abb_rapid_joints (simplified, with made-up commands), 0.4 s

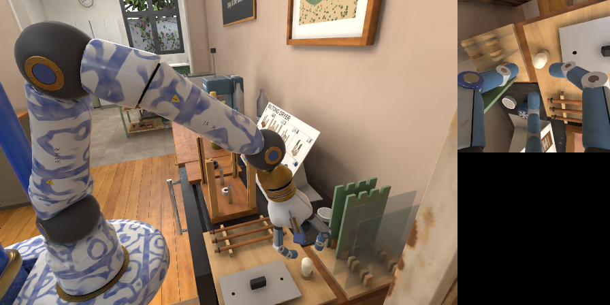R joints 46 21 35 111 -23 33 -132, 539 -143 120, 34 -10 -94, -65 70 -30, 47, tips 0 -32 146, 27 16 146, -27 16 146. Torso joints 536. Base. Camera 303 -471 539, 21 87 -44, 96 -27 -6
MoveAbsJ [46.2,21.0,35.4,111.1,-23.5,32.8,-131.6], v10, fine, tool0;
g_MoveTo 47.1;
Set_thumb [0.0,-31.6,146.4];
Set_index [27.3,15.7,146.2];
Set_middle [-27.4,15.7,146.2];
Set_torso [536.4];
Set_base [0.0,0.0,0.0];

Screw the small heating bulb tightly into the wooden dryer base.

MoveAbsJ [45.2,23.1,35.0,108.5,-23.8,35.8,-131.6], v30, fine, tool0;
g_MoveTo 46.1;
Set_thumb [0.0,-30.6,146.3];
Set_index [26.3,15.8,146.2];
Set_middle [-26.4,15.7,146.2];
Set_base [0.0,-0.1,0.0];
